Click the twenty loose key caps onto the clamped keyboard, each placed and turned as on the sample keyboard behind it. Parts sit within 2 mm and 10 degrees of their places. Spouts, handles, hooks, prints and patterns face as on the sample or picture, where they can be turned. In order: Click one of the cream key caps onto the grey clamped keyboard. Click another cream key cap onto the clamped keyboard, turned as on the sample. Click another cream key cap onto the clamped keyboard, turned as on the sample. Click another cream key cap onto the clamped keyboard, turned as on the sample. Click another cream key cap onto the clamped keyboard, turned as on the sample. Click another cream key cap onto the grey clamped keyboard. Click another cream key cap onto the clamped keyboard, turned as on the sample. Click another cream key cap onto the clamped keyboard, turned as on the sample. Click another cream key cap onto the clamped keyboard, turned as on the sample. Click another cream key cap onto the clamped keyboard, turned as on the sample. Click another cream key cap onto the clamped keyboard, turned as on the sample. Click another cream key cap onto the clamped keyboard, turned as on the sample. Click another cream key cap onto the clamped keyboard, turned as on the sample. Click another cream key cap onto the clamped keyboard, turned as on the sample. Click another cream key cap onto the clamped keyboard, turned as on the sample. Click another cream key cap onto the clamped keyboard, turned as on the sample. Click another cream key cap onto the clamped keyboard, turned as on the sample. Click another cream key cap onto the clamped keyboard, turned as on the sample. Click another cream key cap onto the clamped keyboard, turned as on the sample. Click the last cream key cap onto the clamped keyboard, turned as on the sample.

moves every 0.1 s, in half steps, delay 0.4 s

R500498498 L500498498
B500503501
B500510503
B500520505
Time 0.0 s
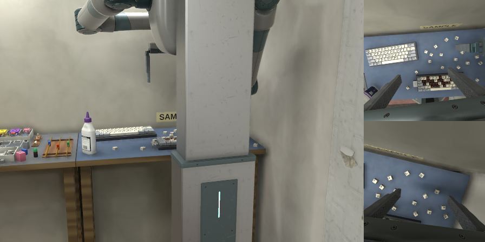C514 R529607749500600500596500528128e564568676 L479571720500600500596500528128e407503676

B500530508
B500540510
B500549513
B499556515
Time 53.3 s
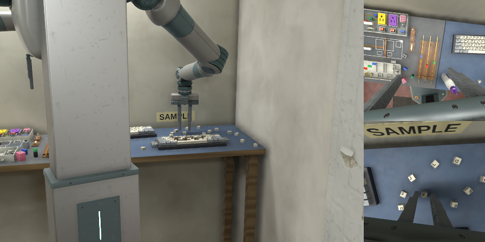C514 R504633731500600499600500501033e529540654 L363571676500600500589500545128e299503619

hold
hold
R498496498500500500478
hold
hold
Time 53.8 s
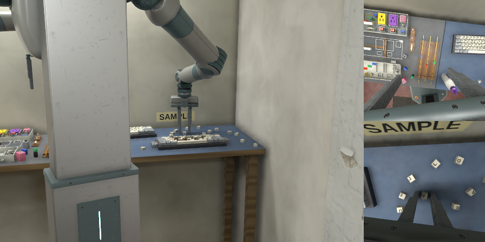C514 R504635731500600500600500501033e529541654 L363571676500600500589500545128e299503619

hold
hold
R500498496502500500494
hold
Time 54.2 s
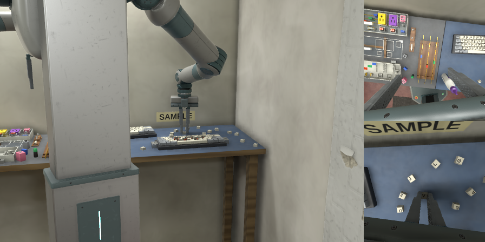C514 R504635731500600500600500501016e529541654 L363571676500600500589500545128e299503619

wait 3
R500476498
R500454496
R500438482500498500500
R498436458500496500500
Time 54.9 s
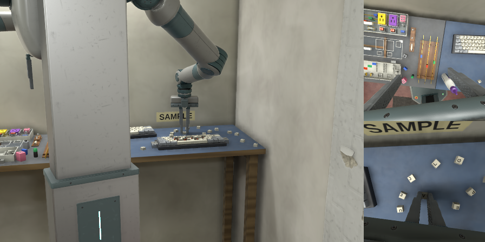C514 R504635731500600501600500501016e529541653 L363571676500600500589500545128e299503619

R498446416498492500500
R496460376498486502500
R496476346498484502500
R496488334498482502500
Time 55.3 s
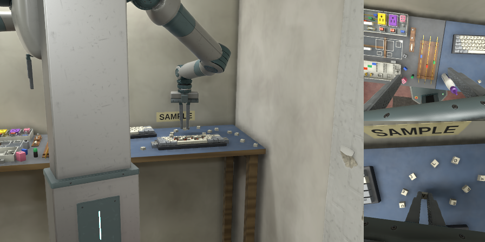C514 R504628730500600501600500502016e532538653 L363571676500600500589500545128e299503619

R496500332498482502500
R494510340498482502500
R494514370498486502500
R496514408498490500500
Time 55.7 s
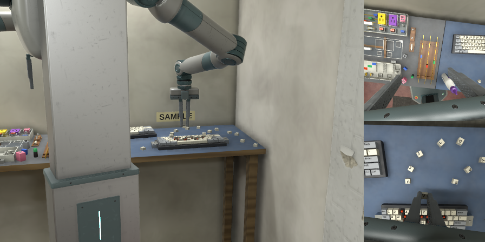C514 R503622710501600501600499509016e547530643 L363571676500600500589500545128e299503619

R498510450
hold
hold
hold
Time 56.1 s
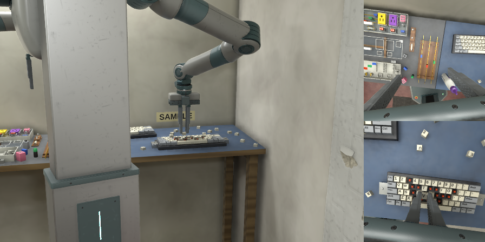C514 R502623685500600501598500519016e558518634 L363571675500600500589500545128e299503619

hold
R498506496
R498516496
R500522496
R500520498
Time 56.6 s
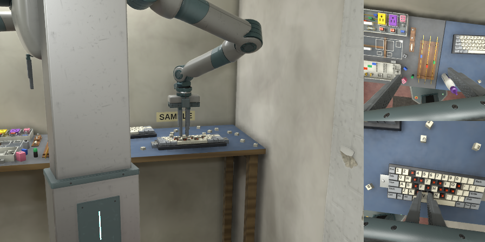C514 R502625681500600500598500520016e560517632 L363571676500600500589500545128e299503619

R500514498
R500508496
hold
R500500496500500500510
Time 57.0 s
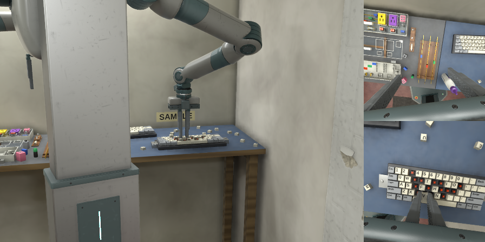C514 R502627681500600500598500520016e559519632 L363571676500600500589500545128e299503619

R500500496500500500505
hold
hold
hold
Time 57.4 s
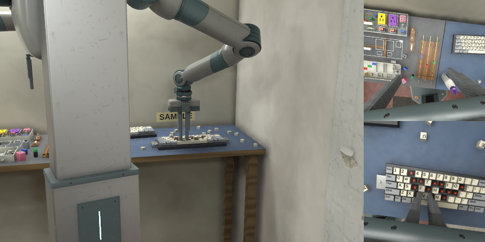C514 R502629681500600500598500520016e558521631 L363571676500600500589500545128e299503619

hold
R498494496
R502488498
R514486500
R526490504
R524502504
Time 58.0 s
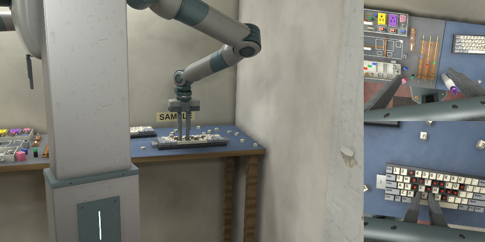C514 R502629681500600500598500520021e558521631 L363571676500600500589500545128e299503619

R512512502
R504518498
R500516498
R500514498
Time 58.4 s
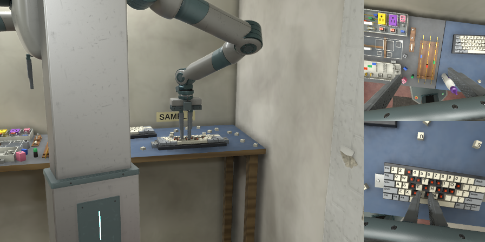C514 R505628682500600500598500520021e560518632 L363571676500600500589500545128e299503619

hold
hold
R500494496
R502476500500498500513
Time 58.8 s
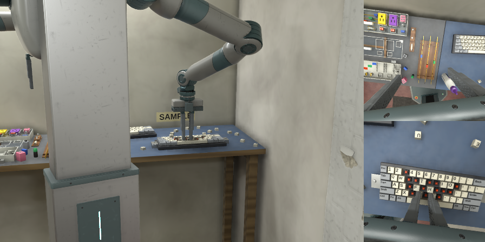C514 R506629682500600500598500520020e559519631 L363571675500600500589500545128e299503619

R508462512500486500500
R514456532502470500500
R528466558502444500500
R540476584500422500500
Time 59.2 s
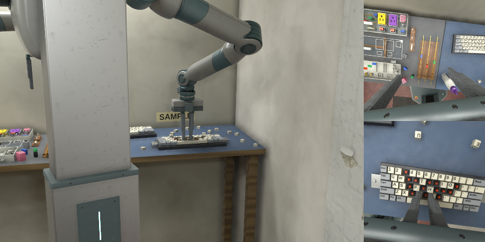C514 R506629682500600500598500520021e559519632 L363572676500600500589500545128e300503619

R548486604500408500500
R550494612500402500500
R550498612500402500500
R550504610502402500500
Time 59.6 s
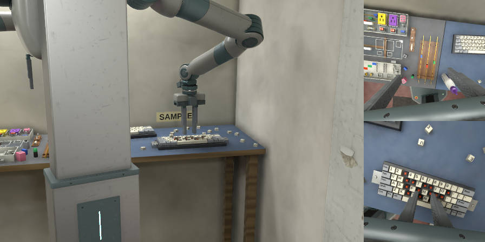C514 R510623691500600500589500546033e560512636 L363571675500600500589500545128e299503619

R550508606502402500500
R546514600502408500500
R538518580502424498500
R526524558502444498500
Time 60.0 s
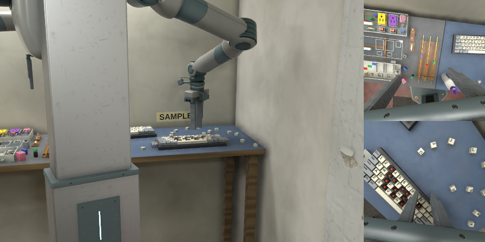C514 R518623708500600499556501583033e556515640 L363571676500600500589500545128e299503619

R514538530
R506548512502486498500
R502546500
R500532498
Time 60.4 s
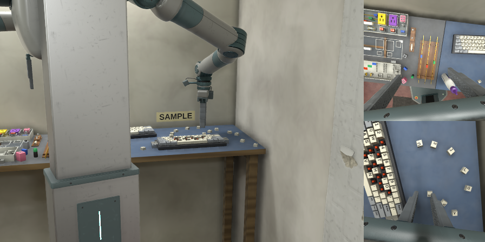C514 R526625724499600499509501600033e548523648 L363571676500600500589500545128e299503619

R500516498
hold
hold
hold
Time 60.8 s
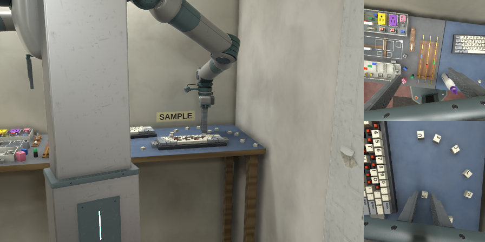C514 R527634727500600499499501600033e541530651 L363571676500600500589500545128e299503619

R500498496502500500477
hold
hold
hold
hold
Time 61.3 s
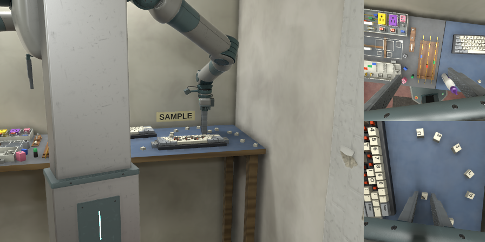C514 R527635727500600500499500600033e540531651 L363571676500600500589500545128e299503619

R498496498500500500494
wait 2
R500476498
R498454496500502500500
R494438490500514500500
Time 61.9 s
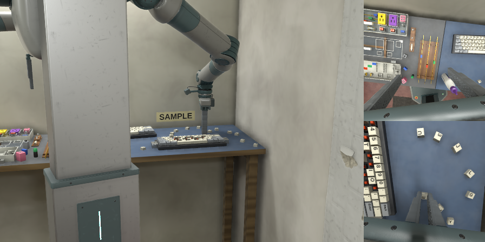C514 R527635727500600500499500600016e541531650 L363571676500600500589500545128e299503619

R486436482500530500500
R474448468498560500500e520496476
R464460458500586500500e518510468
R458474448500604502500e516518464
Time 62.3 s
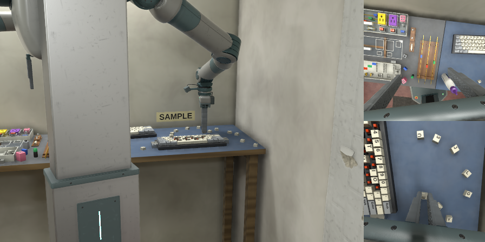C514 R527629727500600501501499600016e544527650 L363571676500600500589500545128e299503619

R456484446500612500500
R454490444498616502500
R450494444498620502500
R450496442500622502500
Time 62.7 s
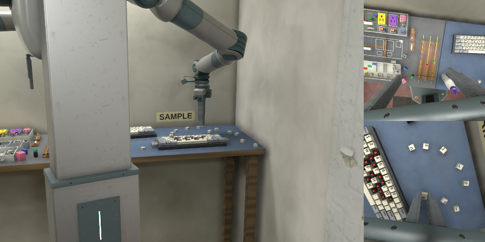C514 R522622721500600501543499590016e548526644 L363571676500600500589500545128e299503619

R448498442500624500500
R450498440500626500500
R448498440498626500500
R448498440498628500500
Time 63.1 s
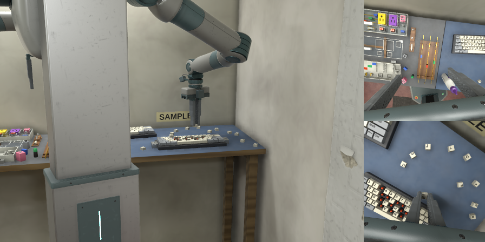C514 R514621713500600500587500550016e550527640 L363571676500600500589500545128e299503619

R446500440500630500500e472572450
R446502440500632500500
R448508438500630500500
R452512442500622500500
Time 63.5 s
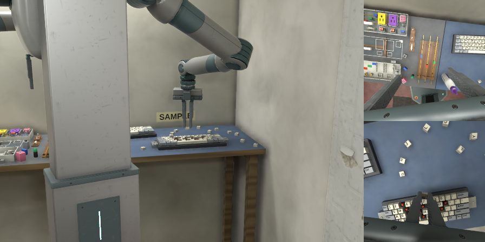C514 R505621702500600500595500470016e550535632 L363571676500600500589500545128e299503619

R462516454500596500500
R472514468500566500500
R486510482500536500500
R494504492
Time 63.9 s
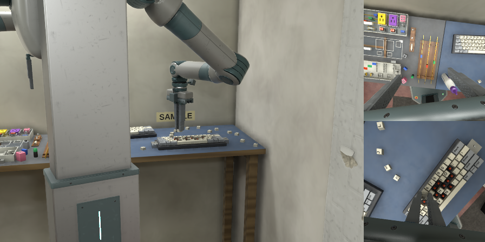C514 R496622693500600500549500413016e543549622 L363571676500600500589500545128e299503619

hold
hold
hold
R498506498
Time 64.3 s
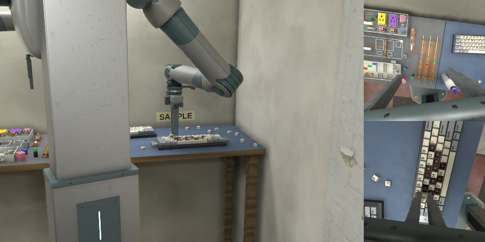C514 R492625689500600500521500402016e539556617 L363571676500600500589500545128e299503619

R498514500
R498520500
R498518500
R498514498
R498510496
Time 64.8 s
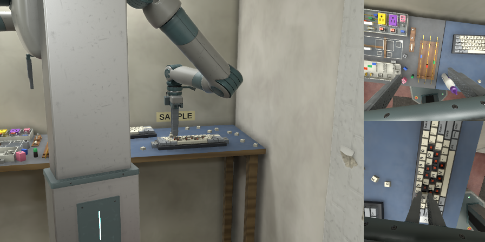C514 R492625689500600500520500402016e539556617 L363571676500600500589500545128e299503619

hold
R500500496500500500510
R500498496500500500505
hold
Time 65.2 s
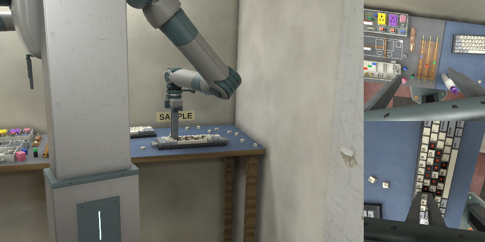C514 R492629689500600500520500402016e537557617 L363571676500600500589500545128e299503619

hold
hold
hold
R500492498
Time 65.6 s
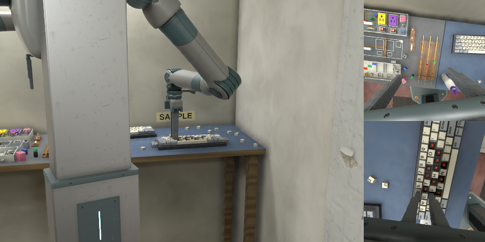C514 R492629689500600500520500402021e537557617 L363571676500600500589500545128e299503619

R500488496
R502486484
R504490472
R504502474
R502512484
R500518492
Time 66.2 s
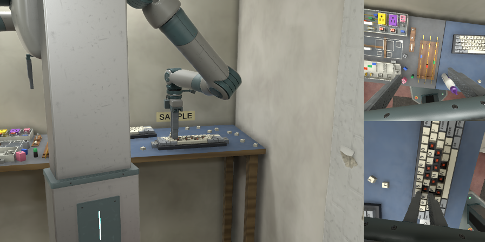C514 R492629689500600500520500402021e538557616 L363571676500600500589500545128e299503619

R500518498
R500514498
hold
hold
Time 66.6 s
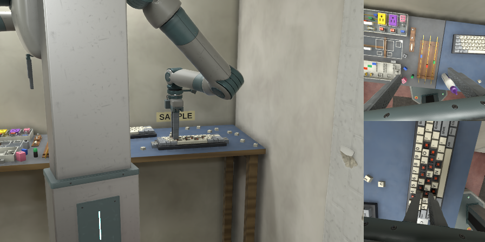C514 R493629685500600500520500402021e539557613 L363571675500600500589500545128e299503619

R500494498
R498476496500498500512
R484466490500492500500
R462462480502480500500
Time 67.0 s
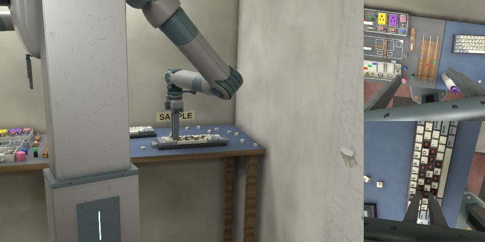C514 R493629685500600500520500402021e539557614 L363571675500600500589500545128e300503619

R420474460502458500500
R386486444500440500500
R362498432500426500500e462520538
R360508432500424500500
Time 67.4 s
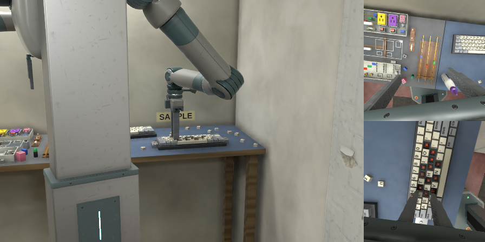C514 R493627685500600500522500402033e539556614 L363572676500600500589500545128e300503619

R386512442500438500500
R418518458500456502500
R456532476498476502500
R480546488
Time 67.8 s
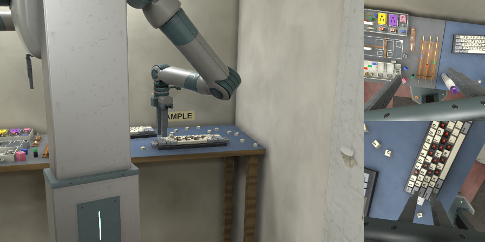C514 R476624677500600500550500413033e536558617 L363571675500600500589500545128e299503619

R494546494
R500536498500500500500
R500520498
hold
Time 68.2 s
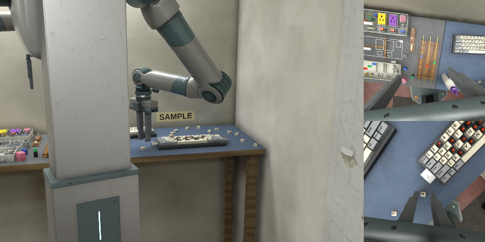C514 R460629670500600500574500433033e529562620 L363571676500600500589500545128e299503619

hold
hold
R500498498500500500478
hold
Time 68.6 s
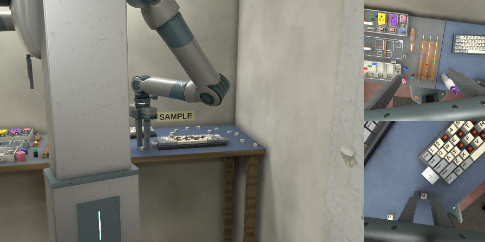C514 R460634670500600500574500433033e528564619 L363571676500600500589500545128e299503619

hold
hold
R500498498502500500494
hold
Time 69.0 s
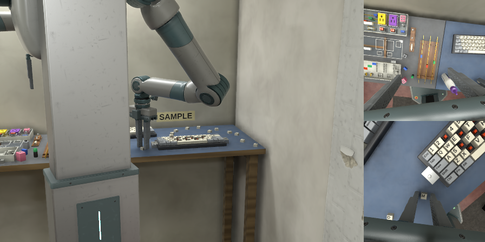C514 R459635670500600500574500433016e528564619 L363571676500600500589500545128e299503619

hold
hold
R498480498
R498464498
R498450498
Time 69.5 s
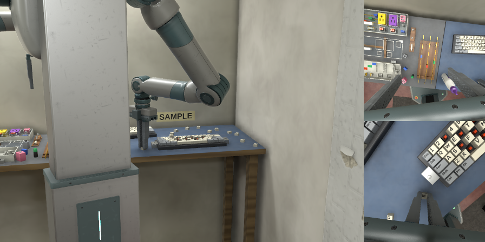C514 R460635670500600500574500433016e528564619 L363571676500600500589500545128e299503619

R502448498500498500500
R516450502500492500500
R536456506498484500500
R572466516498466500500
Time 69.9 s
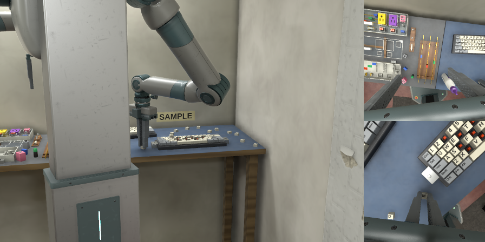C514 R459631670500600501574500433016e529563620 L363571676500600500589500545128e299503619

R606474524500450500500
R632482532500438500500
R642490534500432500500
R646496536500430500500
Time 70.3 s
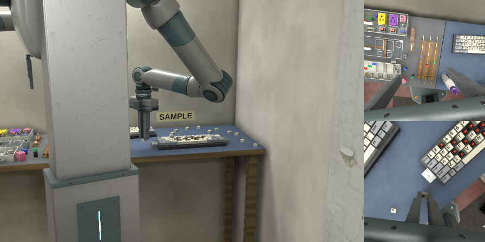C514 R462624670500600501577500436016e532560622 L363571676500600500589500545128e299503619

R646500536502430500500
R644506536502432500500
R636510534502436498500
R608514528500448498500
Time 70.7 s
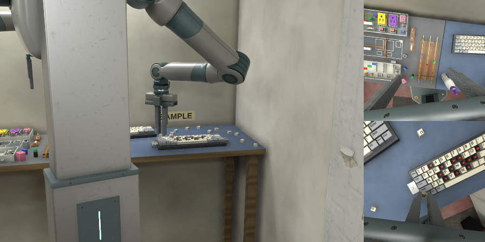C514 R485621676500600500595500469016e553536625 L364571676500600500589500545128e299503619

R576514518500462498500
R542508508
R518502502
hold
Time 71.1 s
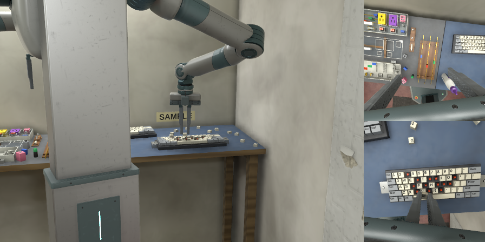C514 R506623681499600500600501504016e561519626 L363571676500600500589500545128e299503619

hold
hold
R498508498
R498516498
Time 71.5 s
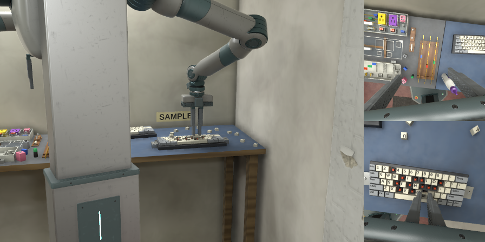C514 R516625684500600500598500520016e563513628 L363571676500600500589500545128e299503619

R498520498
R500518498
R500514496
R500508496
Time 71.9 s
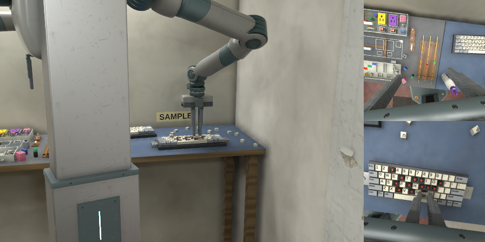C514 R516626684500600500598500520016e563513628 L363571676500600500589500545128e299503619

hold
R500500498502498500510
R500500498500498500505
R500500498500500500500
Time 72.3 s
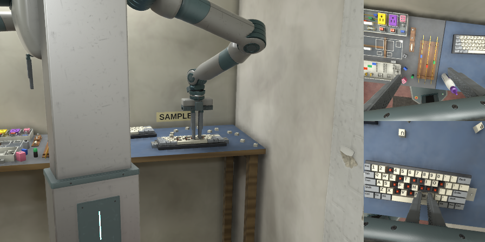C514 R516629684500600500598500520016e562517627 L363571676500600500589500545128e299503619

hold
hold
hold
R500494498
